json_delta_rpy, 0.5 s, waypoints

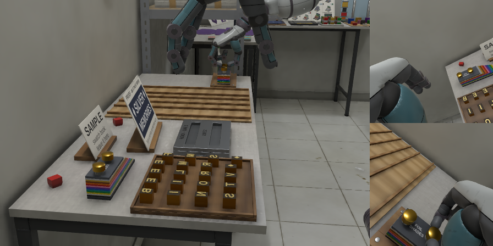R 636 -530 66, 1 1 -100, 99 17 1, 8, tips 23 36 133, 26 76 135, 9 54 86. L 580 468 292, 0 0 -100, -98 -20 0, 119, tips 22 14 152, 30 -130 154, 6 -130 154. Base. Camera 545 1114 415, 14 -93 -34, -99 -15 0

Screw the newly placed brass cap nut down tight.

{"right": {"position": {"x": -2.0, "y": -0.3, "z": 0.0}, "rotation": {"roll": 0.4, "pitch": 0.6, "yaw": -37.1}, "grip": 0.00, "thumb": {"thumb_x": 1.9, "thumb_y": 7.6, "thumb_z": -3.0}, "index": {"index_x": 1.0, "index_y": -7.8, "index_z": -3.2}, "middle": {"middle_x": 0.0, "middle_y": 0.0, "middle_z": -5.8}}, "left": {"position": {"x": 0.3, "y": 0.1, "z": -0.4}, "rotation": {"roll": -0.1, "pitch": -0.1, "yaw": -0.2}}, "base": {"forward": 0.3, "left": -0.7, "turn_left": 0.0}}
